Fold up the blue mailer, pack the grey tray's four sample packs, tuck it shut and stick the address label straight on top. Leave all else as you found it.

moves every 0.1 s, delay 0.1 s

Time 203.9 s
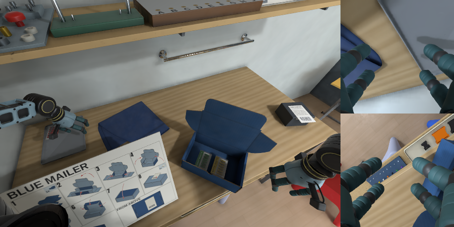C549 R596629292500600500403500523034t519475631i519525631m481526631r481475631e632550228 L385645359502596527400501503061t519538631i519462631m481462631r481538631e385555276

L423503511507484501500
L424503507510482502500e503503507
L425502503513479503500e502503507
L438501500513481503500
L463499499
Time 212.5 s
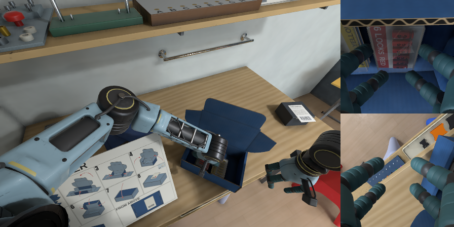C549 R588631298500600500406500535025t519480631i519521631m481522631r481479631e630549240 L543656329509594534410493543053t519533631i519464631m481481629r481519629e471567315

R468515526501510500500m500497500 L499492500t500508500i500491500m500485501r500516501
R472516522501507500500 L498483498m500484502r500516501
R476519518 L492465496t500502500i500498500m500487502r500513501
R479522514 L484448495498500500500i500504500m500492501r500508501
R485525510 L474436499489500501500
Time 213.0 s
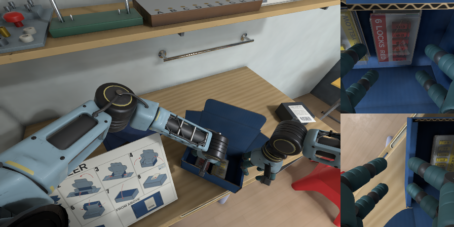C549 R578638307501600499410501544023t519481630i519520631m481520631r481480631e623551258 L541648328509594534410493543066t519539631i519457631m481465631r481535631e466561317

R491526505e491509515 L470436503481501501500e457467512
R496527502 L477454504483501501500
R498526499 L488476502
R500518499 Lm500499500
hold
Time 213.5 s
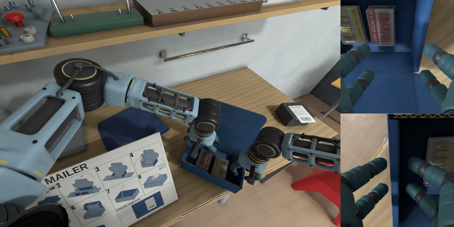C549 R575650309501600499410501544023t519481630i519520631m481519631r481480631e621556263 L533628328509598516411501545061t519538631i519461631m481463631r481538631e455552320

hold
hold
R498499499
hold
hold
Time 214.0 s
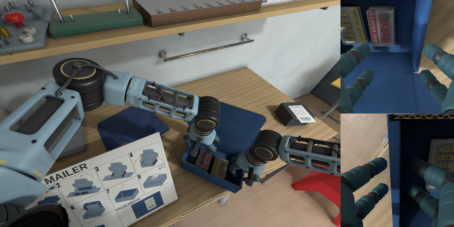C549 R575651309501600500410501544023t519481630i519520631m481519631r481480631e620556263 L533628328508598516410500544061t519538631i519461631m481462631r481538631e455552320

R499500500
R498500500
hold
R498499500
hold
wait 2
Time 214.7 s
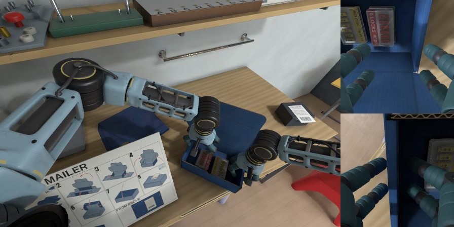C549 R574652309501600500410501544023t519481630i519520631m481519631r481480631e620556263 L533628328508598516410500544061t519538631i519461631m481462631r481538631e455552320

R501499498500500501500t500504500i500495500m500496500r500505500
R501499497
Ri500495500r500505500
Rt500504501i500495500m500496501r500505500
Ri500495500m500496501r500505500
Rt500504500i500495500m500496500r500505500
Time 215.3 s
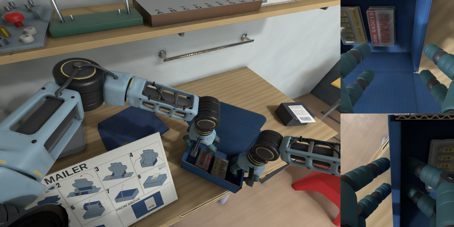C549 R575651309500600500410500544011t519486631i519514631m481515631r481486631e620556262 L533628328508598516410500544061t519538631i519461631m481462631r481538631e455552320

Rt500506500i500495500m500494500r500501500
Rt500501500i500499500m500494500
Rt500501499i500498499m500498499r500502499
Rt500506497i500491496m500492496r500511496
R500500499500501500500t500511494i500484492m500486492r500518492
Rt500514494i500480490m500481490r500521490
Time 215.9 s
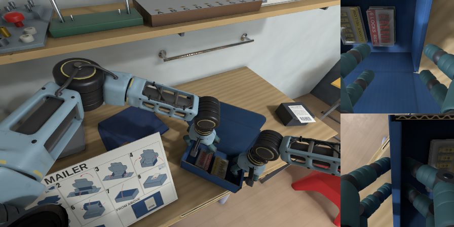C549 R575652309500600500410500544005t519489631i519510631m481510631r481489631e620556262 L533628328508598516410500544061t519538631i519461631m481462631r481538631e455552320

hold
Rt500512495
Rr500518491
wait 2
B500498501
B500494504
R499499499 B500488508
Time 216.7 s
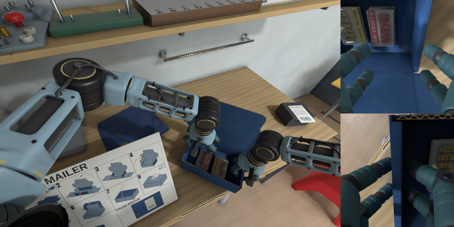C549 R575652309500600500410500544004t519490630i519510631m481510631r481490631e621556262 L533628328508598516410500544061t519538631i519461631m481462631r481538631e455552319

B500481513
B500474517
B499467522
B499461526
B500456529
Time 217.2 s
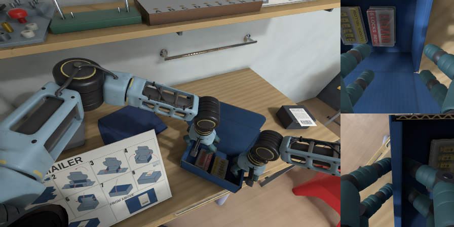C549 R575651309500600500410500544004t519490630i519510631m481510631r481490631e623556263 L533628328508598516410501544061t519538631i519461631m481462631r481538631e456552318

B501452532
B500448535
B500444538
B501440540
B501437542
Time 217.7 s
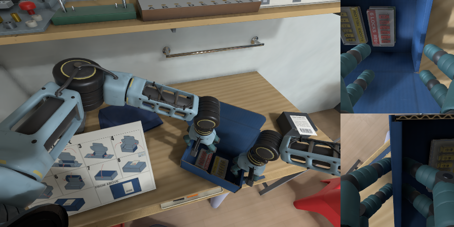C549 R575652309500600500410500544004t519490630i519510631m481510631r481490631e624556263 L533628328508598516410500544061t519538631i519461631m481462631r481538631e457552318

B500436543
B501435543
B501434543
B501434544
B501436543
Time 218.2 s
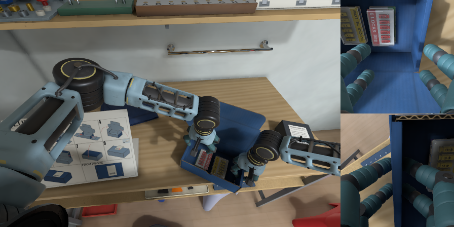C549 R575652309500600500410500544004t519490630i519510631m481510631r481490631e623556263 L533628328508598516410500544061t519538631i519461631m481462631r481538631e456552318

B501438542
B500440540
B500443538
B500447535
B501451533
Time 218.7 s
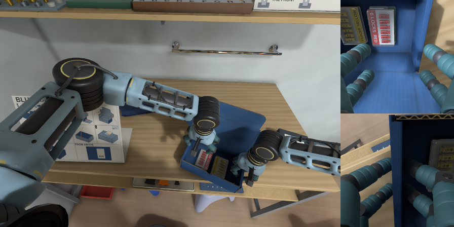C549 R575652309499600500410500544004t519490630i519510631m481510631r481490631e622556263 L533628328508598516410500544061t519538631i519461631m481462631r481538631e456552319

B500456530
B500462526
B500468521
B500473517
B499480514
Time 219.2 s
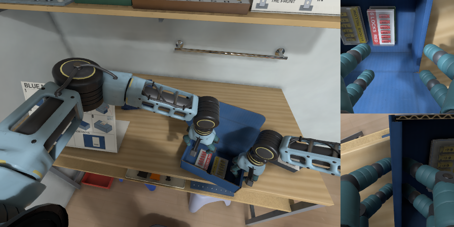C549 R575652309499600500410500544004t519490630i519510631m481510631r481490631e621556263 L532628328508598516410500544061t519538631i519461631m481462631r481538631e454552319

B499487509
B500494504
hold
hold
hold
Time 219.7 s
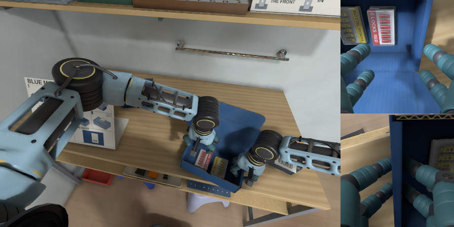C549 R575652309500600500410500544004t519490630i519510631m481510631r481490631e620556262 L532628328508598516410500544061t519538631i519461631m481462631r481538631e454552320

hold
R495499502500498500500 L480495503497494498500
R489499507500496500500 L459490509493489496500
R480499513500494500500 L443487513491485494500
R474499517500493500500 L438487514490484494500
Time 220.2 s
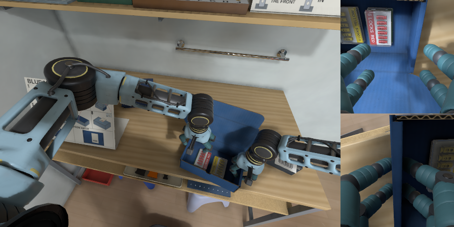C549 R572652311499600500409500542004t519490630i519510631m481510631r481490631e617557266 L524626330510599512407505537061t519538631i519461631m481462631r481538631e441551320

R473499519500492500500 L439487514490483494500e437497487
R474499519501491500500 L440487513489483494500e440497483
R474499518501491500500 L442486513489483494500e442497478
R475499517501491500500 L441486513490483494500e447500474
R478499515500492500500 L441487513490483495500e452500472
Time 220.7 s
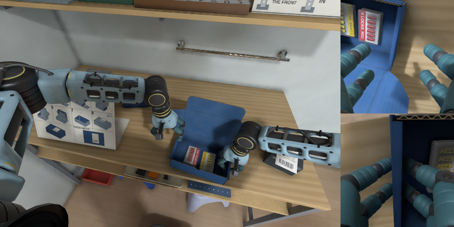C549 R562652319500600500405500530004t519490630i519510631m481510631r481490631e610559275 L499620336519598501402519510061t519538631i519461631m481462631r481538631e414551311

R482499511500494500500 L443488512490484495500e459501472
R489499506 L461491508493489496500e473500480
L481495503
R500499500
hold
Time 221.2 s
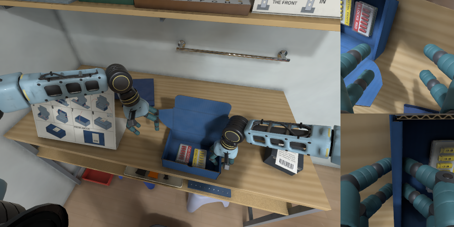C549 R556652323500600499403500524004t519490630i519510631m481510631r481490631e606560278 L481617340526596495404525491061t519538631i519461631m481462631r481538631e403551302

hold
hold
hold
R501499499
hold
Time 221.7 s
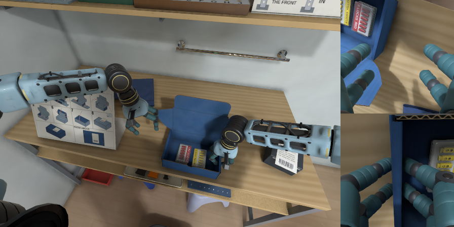C549 R556652323500600500403500524004t519490630i519510631m481510631r481490631e606559278 L481617340526597494404525491061t519538631i519461631m481462631r481538631e403551303

hold
R501499498t500506498i500490496m500490496r500510496 L500496501496493496500t500488500i500512500m500512500r500488500
R501498498t500501500i500501500m500499500r500499500 L500492503493486491500
R501497498t500498500i500502500m500502500r500498500 L499489506490482487500t500488500i500512500m500512500r500488500
R500494499t500496500i500504500m500504500r500496500 L499488507489481486500t500495500i500509500m500508500r500492500
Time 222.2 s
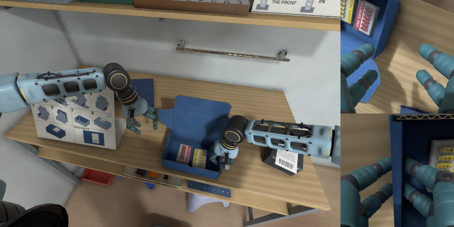C549 R556652323500600500403500524006t519489631i519511631m481511631r481489631e606559278 L481615341532594492407530479042t519528631i519470631m481471631r481529632e401551301

R500481499t500492500i500508500m500508500r500492500 L499489508488482487500t500495499i500507499m500506499r500493499
R501465499500501501500t500492500m500508500r500492500 L501488508488482488500t500495500i500505500m500504500r500495500
R509450497501506505500t500495500m500505500r500495500 L502488508488483489500t500498499i500502499m500501499r500497499
R518443494501513511500e532477470 L502487509487483489500t500495499i500508498m500507499r500492498
R528441492502522518500e541480453 L503487509487484490500t500498500i500502500m500503500r500498500e500503500
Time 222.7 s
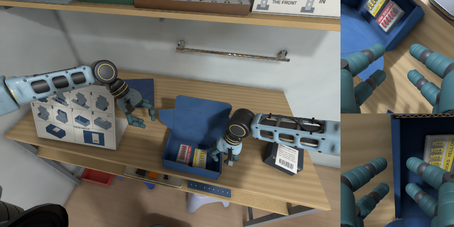C549 R558639322496600501404496528023t519480631i519519631m481520631r481481631e614552272 L482610344552584487424540449027t519522631i519478631m481478630r481521631e399553298

R534443491501530525500e542487441 L504486510486485491500t500497499i500504499m500504499r500496499e502502502
R537450495498535529500 L506486510486486491500t500501501i500498501m500498501r500502501e505500506
R537456500494536532500 L508486511485486491500t500501501i500499501m500499501
R532462507491536533500 L511486511484486491500t500501501
R527465512488535533500 L513486512483486491500
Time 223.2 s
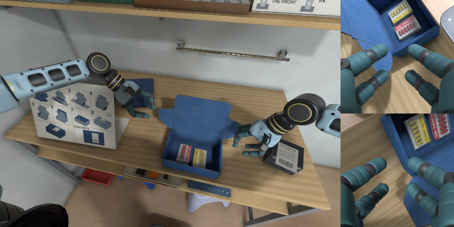C549 R571615322460591509435465568023t519480631i519520631m481520631r481481631e628550248 L484603350567572484444535425023t519520631i519481631m481480631r481519631e400553300

R517467517485533532500 L516486512482487490500
R508468522482530531500 L518486512481487490500
R497469528479528531500e495503515 L520486513481487490500
R488471534477527533500e491503526 L522485513480488490500
R478473541475525534500e486512533 L524485513479488490500e519511514
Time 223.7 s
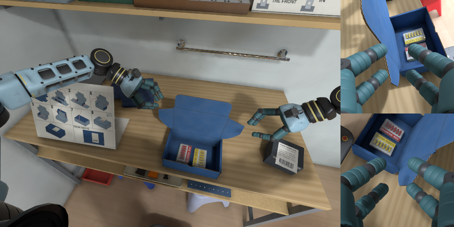C549 R575600331427567515493470595023t519480631i519520631m481520631r481481631e628552249 L492596356580556480465517408023t519520631i519480631m481480631r481519631e405555305

R473476542474522534500e483523534 L523485512479489491500e518516511
R478483530481515524500e486523525 L516490509486492493500
R488492515491508513500
hold
L500498497500500500500
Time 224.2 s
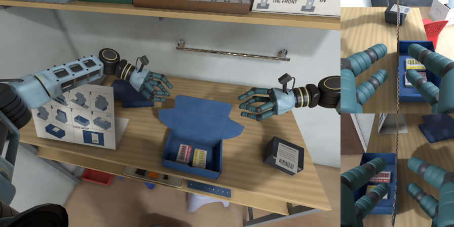C549 R567592344412543519522502598023t519480631i519520631m481520631r481481631e623558257 L500592360588542479477498403023t519520631i519480631m481480631r481519631e410559307

hold
L500499499
hold
hold
hold
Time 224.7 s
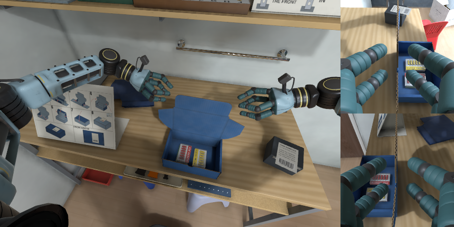C549 R567592345411542520522501597023t519480631i519520631m481520631r481481631e623558258 L500592360588543479477498403023t519520631i519480631m481480631r481519631e410559307

hold
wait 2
R499500499
hold
hold
R492503500t500504500i500494500m500495500r500505500 L507503496t500494500i500506500m500505500r500495500
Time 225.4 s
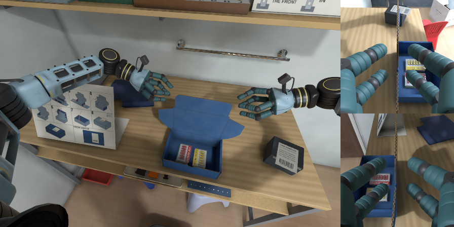C549 R566592345411542520522501597023t519480631i519520631m481520631r481481631e623558258 L500592360588543479477498403023t519520631i519480631m481480631r481519631e410559307

R484507502e495510507 L516507494e508512502
R478510503t500504500m500495500r500505500e493514508 L522510493t500494500m500505500r500495500e511516504
R476511504501501500500t500504500i500496500m500496500r500504500e493516507 L523511493501500499500t500498500i500502500r500498500e511517503
R475511504504501499500t500501500i500497499m500497499r500503499 L524511492504500499500t500496498i500506498m500506498r500495498e510514503
R475510502508500498500t500503499i500494498m500494498r500505498 L523510490507500498500t500499500i500502500m500503500r500498500e507510502
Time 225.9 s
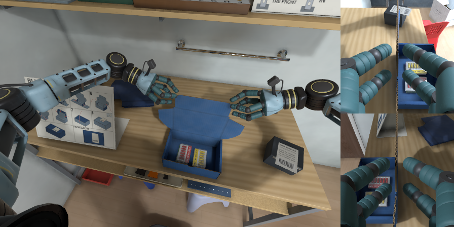C549 R559596346412542520523501597012t519485631i519514631m481514631r481486631e621563260 L508595358588542479477499403011t519513631i519486631m481485631r481514631e413565308

R480508497514500496500t500501500i500497499m500497499r500502499 L517508489514500497500t500497499i500505499m500504499r500496499
R488506491521500495500t500503499i500496499m500496499r500504499 L508506487520500495500i500503499r500497499
R493503484529500493500 L500504483529500493500t500500501i500499501m500500501r500500501
R494503478535500492500i500497499 L496503478535500491500t500501501i500498501m500499501r500501501
R494503477537500491500r500503499 L494503476537500490500
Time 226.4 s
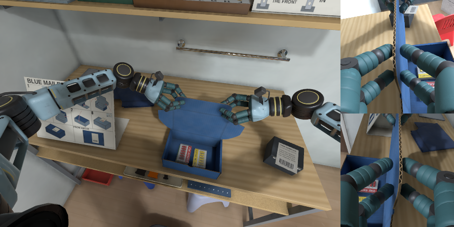C549 R552599344415541533522471593006t519488630i519511630m481509630r481489630e624566252 L513599353591541491478528407006t519511631i519489631m481489631r481512631e407568303

R494505478537500491500m500499500 L494504477536500490500i500499500
R495507480536500492500 L495507479536500491500
R495509480536500492500 L496509481536500491500i500501499e484515475
R495511481536500491500 L496510481536500491500
R495513482536499491500e492534470 L496512482535500492500i500504499
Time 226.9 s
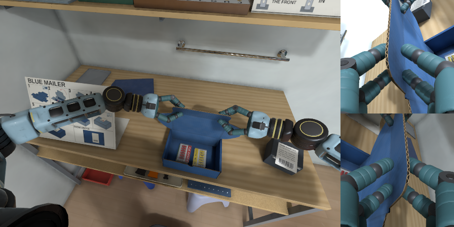C549 R550601335419527553515423562010t519489630i519515632m481508630r481487631e627573237 L511601345596527511486577437011t519512631i519485632m481488631r481514632e398574291

R495514484535499491500e483546468 L497513484535501492500i500504499r500497499e499543466
R496515485535500492500e474554466 L497514485535501491500i500505499e507552460
R496516486536501492500 L496515487535500490500r500497499
R497517487537501492500e456557468 L495517487535499490500i500505498r500496499
R498518488537501492500r500504499 L496518489536499490500i500505498
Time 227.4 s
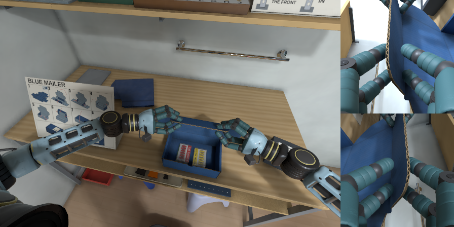C549 R548606329421505561503401513010t519489630i519515632m481508630r481488630e616595223 L510606338598506519496599487009t519512631i519486632m481488631r481514631e400594275

R498519489536501491500 L496518490536499491500i500505498
R498519491535501491500 L497518492535500491500i500506498
R498519493534500491500 L498517493535500492500e533529478
R498518494534500491500 L499517494535500492500r500497499e538526484
R499517495535500491500 L499517495536499492500e542524488
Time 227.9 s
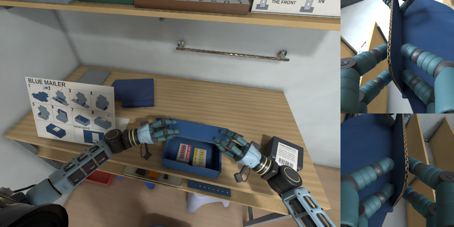C549 R548614325420482558491409459009t519489630i519514631m481508630r481490630e597611219 L508613334597483516509591540008t519512631i519487631m481488631r481512631e415610262

R499517496536500491500e461518518 L499517495536500491500i500505498e548522493
R499516496534500492500e460517523 L500516496534500491500e546517501
R498511497524500495500e470511518 L500511497523500494500e532510504
L500505498512500497500
R499501499
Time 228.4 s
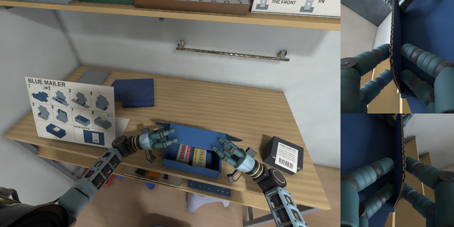C549 R547620323418466546482439423007t519489630i519512631m481508630r481490630e583617225 L508620332594466505518561577007t519512631i519488631m481488631r481511631e431617261

hold
hold
R500495499487500502500 L500495500487500504500t500506500i500498499m500494500r500504499
R500490500475500505500t500498501i500498499m500503500r500499500 L500490500475500507500t500508500i500494500m500492500r500508500
R500487500467501507500t500494501i500504500m500508501r500494501 L500487499467500509500i500492500r500509500
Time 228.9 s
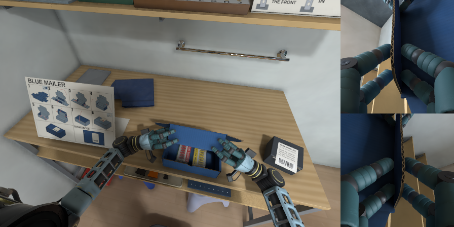C549 R547619323418469548483434427007t519489630i519512631m481508630r481490630e584616222 L508619332595469507517567573010t519515631i519488630m481486631r481513631e428616259

R500486500465501508500t500492501i500507500m500511501r500490501 L500486499466499509500r500506501e468489493
R501486501465501509500i500507500e530486483 L500486501465499508500r500502500e466485500
R501485503465500510500e535482490 L500485503465500507500i500498501e465482508
R502485504466500510500i500502499e538479496 L500485504465500506500e466479515
R501485504467500510500e540476502 L501485505466500506500
